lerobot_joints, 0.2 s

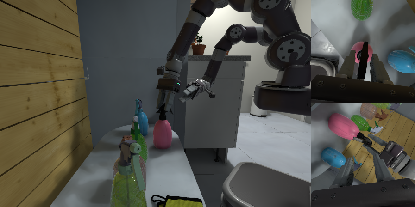R joints -25 42 31 89 -66 -65 70, 428 189 661, 9 95 -29, -57 28 77, 45. L joints 12 24 27 100 -40 32 -70, 425 347 634, 0 35 -94, 100 -3 -1, 36. Torso joints 419. Camera 15 822 786, 68 -71 -21, -72 -69 0
{"right_j1.pos": -25.3, "right_j2.pos": 42.2, "right_j3.pos": 30.8, "right_j4.pos": 89.1, "right_j5.pos": -65.6, "right_j6.pos": -65.1, "right_j7.pos": 70.4, "right_grip.pos": 48, "left_j1.pos": 12.4, "left_j2.pos": 23.6, "left_j3.pos": 26.9, "left_j4.pos": 99.6, "left_j5.pos": -40.0, "left_j6.pos": 31.7, "left_j7.pos": -69.5, "left_grip.pos": 38, "t1.pos": 419.3}

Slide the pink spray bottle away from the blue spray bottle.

{"right_j1.pos": -25.3, "right_j2.pos": 42.2, "right_j3.pos": 30.8, "right_j4.pos": 89.1, "right_j5.pos": -65.7, "right_j6.pos": -65.0, "right_j7.pos": 70.4, "right_grip.pos": 48, "left_j1.pos": 12.4, "left_j2.pos": 23.5, "left_j3.pos": 26.8, "left_j4.pos": 99.8, "left_j5.pos": -39.9, "left_j6.pos": 31.8, "left_j7.pos": -69.7, "left_grip.pos": 0, "t1.pos": 419.3}
